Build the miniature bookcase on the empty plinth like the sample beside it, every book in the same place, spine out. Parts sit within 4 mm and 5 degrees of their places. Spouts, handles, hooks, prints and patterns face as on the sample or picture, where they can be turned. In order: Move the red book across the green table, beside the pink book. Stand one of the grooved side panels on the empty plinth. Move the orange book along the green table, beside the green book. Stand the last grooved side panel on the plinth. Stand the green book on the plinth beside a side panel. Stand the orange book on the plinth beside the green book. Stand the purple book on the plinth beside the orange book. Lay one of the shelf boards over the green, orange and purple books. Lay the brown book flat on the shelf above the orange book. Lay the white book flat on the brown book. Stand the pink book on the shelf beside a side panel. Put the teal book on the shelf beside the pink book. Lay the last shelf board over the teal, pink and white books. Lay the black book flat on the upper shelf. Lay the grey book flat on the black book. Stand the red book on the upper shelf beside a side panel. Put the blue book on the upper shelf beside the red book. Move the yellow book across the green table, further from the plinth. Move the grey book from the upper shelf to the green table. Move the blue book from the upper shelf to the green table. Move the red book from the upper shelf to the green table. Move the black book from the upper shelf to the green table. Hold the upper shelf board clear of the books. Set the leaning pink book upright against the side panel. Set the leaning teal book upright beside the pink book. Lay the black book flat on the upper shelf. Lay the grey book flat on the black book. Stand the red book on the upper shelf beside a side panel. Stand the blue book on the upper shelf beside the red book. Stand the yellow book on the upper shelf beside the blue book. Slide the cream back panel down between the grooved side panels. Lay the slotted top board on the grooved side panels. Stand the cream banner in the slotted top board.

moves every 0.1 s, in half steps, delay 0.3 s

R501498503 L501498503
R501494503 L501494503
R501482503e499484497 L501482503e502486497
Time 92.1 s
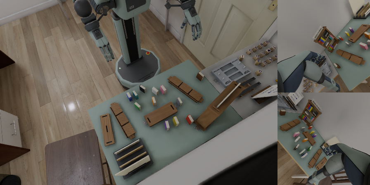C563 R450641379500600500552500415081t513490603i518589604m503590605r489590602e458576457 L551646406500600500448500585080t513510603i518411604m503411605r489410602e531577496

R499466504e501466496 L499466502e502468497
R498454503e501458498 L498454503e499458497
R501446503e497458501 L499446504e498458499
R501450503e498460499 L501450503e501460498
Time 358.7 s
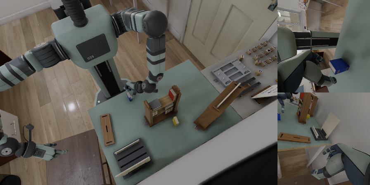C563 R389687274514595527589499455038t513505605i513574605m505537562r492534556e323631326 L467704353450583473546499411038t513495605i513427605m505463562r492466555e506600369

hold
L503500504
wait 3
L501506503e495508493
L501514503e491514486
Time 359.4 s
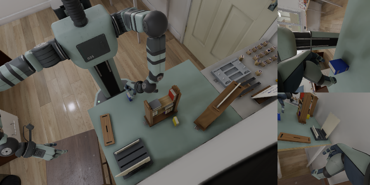C563 R389687274514595527589499455038t513505605i513574605m505537562r492534556e323631326 L468704353450583473546499411038t513495605i513427605m505463562r492466555e506600369

L500522500e490522481
L500526500e491526479
L501524503e491526482
L501516503499502502500e495518488
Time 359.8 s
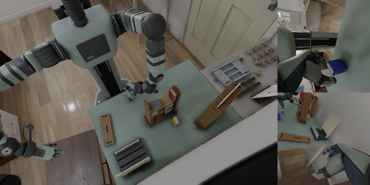C563 R389687275514595527589499455038t513505605i513574605m505537562r492534556e323631326 L468707353450583473546499411038t513495605i513427605m505463562r492466555e505601368

L499508502
L501502503500500500500
hold
hold
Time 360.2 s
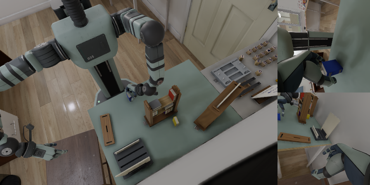C563 R389687274514595527589499455038t513505605i513574605m505537562r492534556e323631326 L468711353450582474546500411038t513495605i513427605m505463562r492466555e503605364

Li500502500
Lt500496500i500505500
hold
Li500505500
Lt500497500i500505500
Lt500497500i500505500
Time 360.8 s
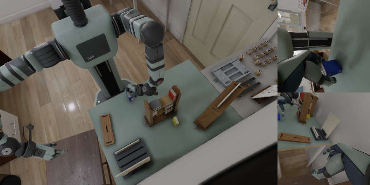C563 R389687274514595527589499455038t513505605i513574605m505537562r492534556e323631326 L468711353450582474546500411035t513494605i513429605m505463562r492466555e503606364

Lt500497500i500505500
Lt500496500i500505500
Lt499496500i499505500
Lt499500500i499500500
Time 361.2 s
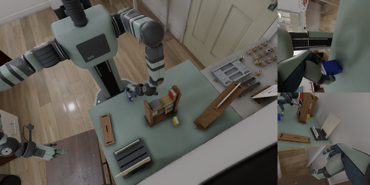C563 R389687274514595527589499455038t513505605i513574605m505537562r492534556e323631326 L468711353450582474546500411028t513490605i513435605m505463562r492466555e503606364

Lt500495499i500505499
Lt501490499i502509498m500500497r500500498
Lt501487498i502513497
Lr500500498
L501496503t501486498i501513497m500500497r500500498
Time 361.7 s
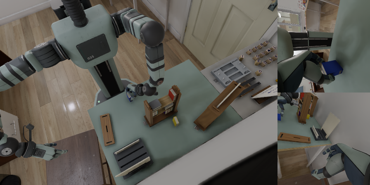C563 R389687274514595527589499455038t513505605i513574605m505537562r492534556e323631326 L468711353450582474546500411026t513489605i512437606m505463562r492466555e503606364

L501486503500498500500r500500498
L504474502501494498500m500500497r500500498
L509464500503478490500m500500497r500500498
L514458499507460483500
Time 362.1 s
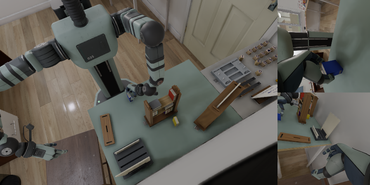C563 R389687274514595527589499455038t513505605i513574605m505537562r492534556e323631326 L468711353450582474546500411024t513487604i513439605m505463559r492466553e503606364

L517458498511446479500m500500498r500500498
L520460497512438477500
L521462495511436474500m500499498r500500498
L522462493511436474500
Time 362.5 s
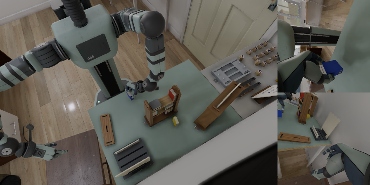C563 R389687274514595527589499455038t513505605i513574605m505537562r492534556e323631326 L470704352460586469560498420024t513487604i513439605m505463555r492466550e504597369

L520462492513434475500
L521464491513434475500r500499499
L523464492514434473500
L523464492514436473500
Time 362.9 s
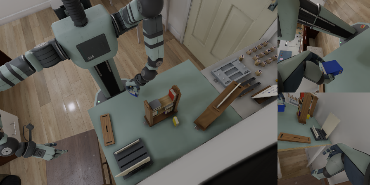C563 R389687275514595527589499455038t513505605i513574605m505537562r492534556e323631326 L475696350494594466590490457024t513487604i513439605m505462553r492466548e502584380

L523464490511434474500
L524466488510434476500r499499499
L527466487509432475500
L527466487508434477500
